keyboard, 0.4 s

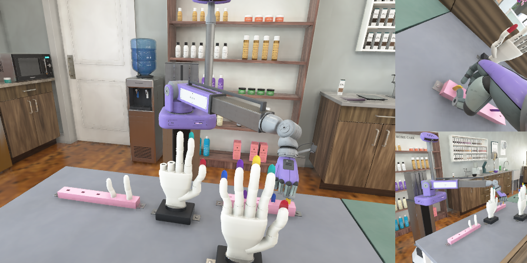R 320 460 686, 2 100 5, -26 5 -96, 2, tips 18 33 104, 19 62 104, 6 36 87, -9 31 78, -18 32 70. Base. Camera 1317, 1 32 95, 100 -3 0

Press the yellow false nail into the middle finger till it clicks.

> f6 x2 thumb 0 3 -1 index 1 -6 -2
